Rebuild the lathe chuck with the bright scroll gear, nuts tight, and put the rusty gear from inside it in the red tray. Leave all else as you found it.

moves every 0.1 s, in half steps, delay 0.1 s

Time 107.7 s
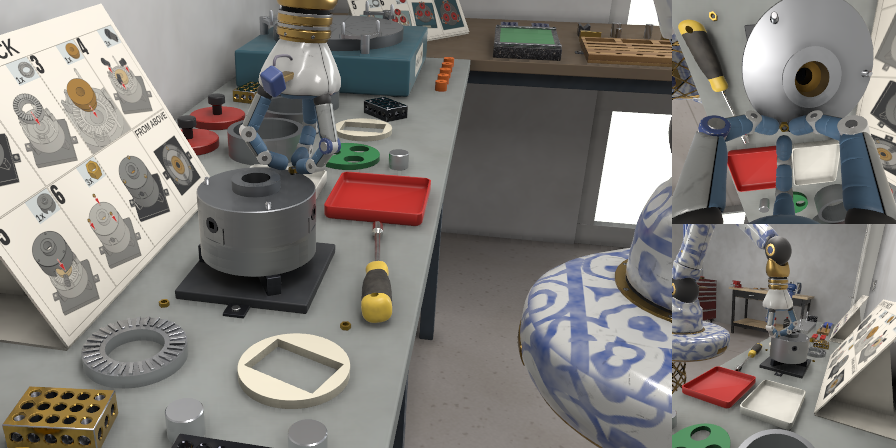C525 R489577453492599492438502579015t500485633i513507632m487508633e560477428

R500500500491610491500
R500500500491610491500
R500498500491612491500
R502498502491612489500
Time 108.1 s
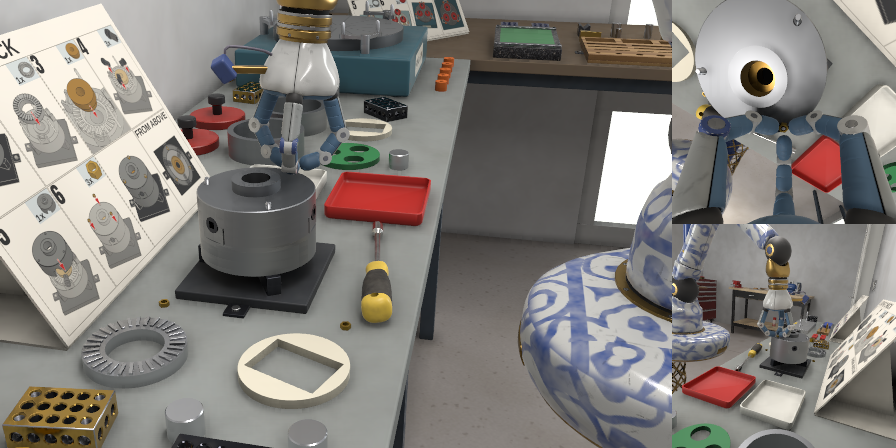C525 R489577453492599491519510598015t500485633i513507632m487508633e558477426

R500500500491610491500t500503500i498499501m503498500
R500502500493610491500t500505500i496498501m505497500
R500504500493604491500t500505500i496498500
R500504500495564494500t500502500i495497500m505497500
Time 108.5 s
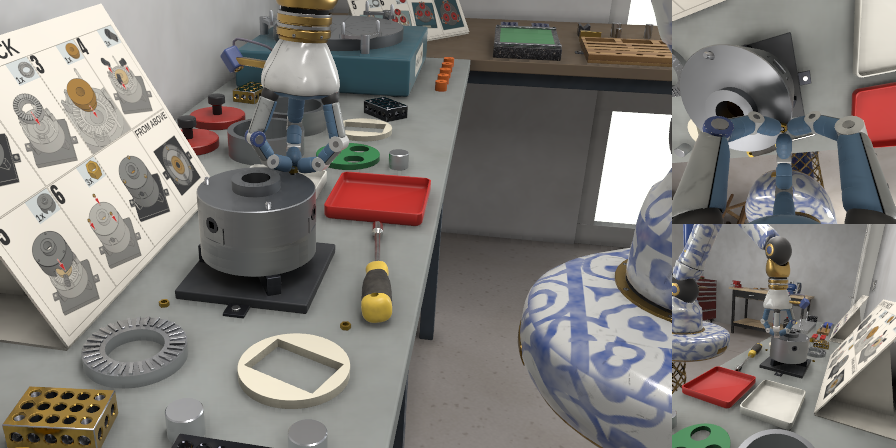C525 R490577453493599491586511549008t500488633i511506633m490506633e557478422

R500502500498514500500t500499500i495497500m501500500
R500502502504454504500i495497500
R500502502509408507500t500502499i498499498m502498498
R500502498509388509500t500505497i497498496m505497496
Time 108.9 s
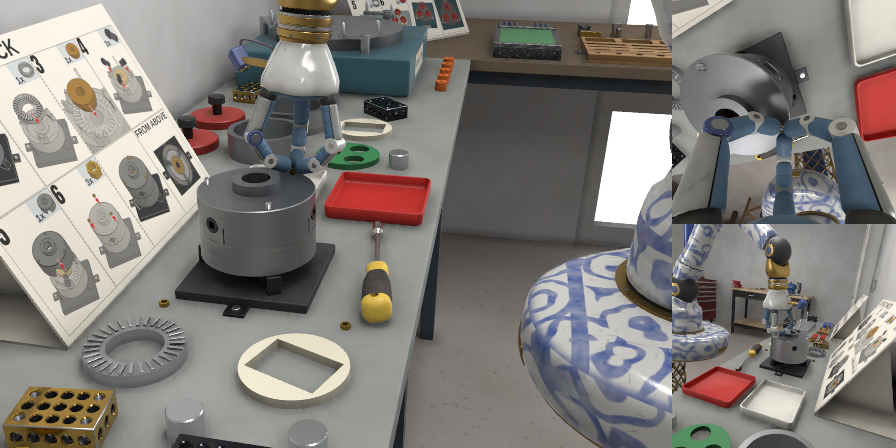C525 R490577453492599492583511555005t500487633i507504634m491506633e556478422

R500502498509384509500t500506496i496497495m507496495
R500502500509384507500t500506496i494497495
R502502500509386507500t500506496i493496494m506494495
R502502500509386509500t500507496
